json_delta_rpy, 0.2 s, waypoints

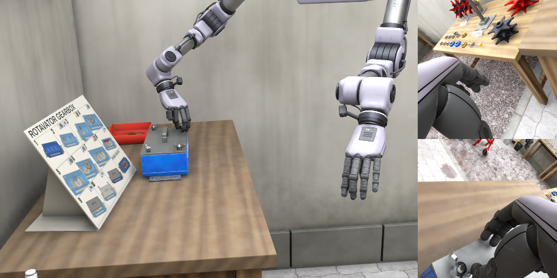R 310 -464 920, 0 0 -100, 40 92 0, 35, tips 17 24 124, 23 74 125, 5 74 125, -11 40 66, -27 37 59. L 596 244 930, 0 0 -100, -100 0 0, 96, tips 15 12 123, 26 -105 124, 5 -106 125, -16 -106 122, -40 -102 103. Base. Camera 1641 518 1369, -80 -52 -29, -53 85 -5

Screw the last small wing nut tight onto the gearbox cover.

{"right": {"position": {"x": -22.6, "y": -16.8, "z": 0.1}, "rotation": {"roll": -0.2, "pitch": 0.2, "yaw": 3.3}, "grip": 0.39, "thumb": {"thumb_x": -2.4, "thumb_y": -2.5, "thumb_z": 0.7}, "index": {"index_x": 0.1, "index_y": 0.1, "index_z": 0.0}, "middle": {"middle_x": 0.0, "middle_y": 0.0, "middle_z": 0.5}, "ring": {"ring_x": -0.2, "ring_y": 0.0, "ring_z": -0.6}, "little": {"little_x": -0.3, "little_y": -0.1, "little_z": -0.6}}, "left": {"position": {"x": -0.7, "y": -0.7, "z": -0.4}, "rotation": {"roll": 0.0, "pitch": 0.1, "yaw": 0.0}}, "base": {"forward": -0.1, "left": 0.0, "turn_left": 0.0}}
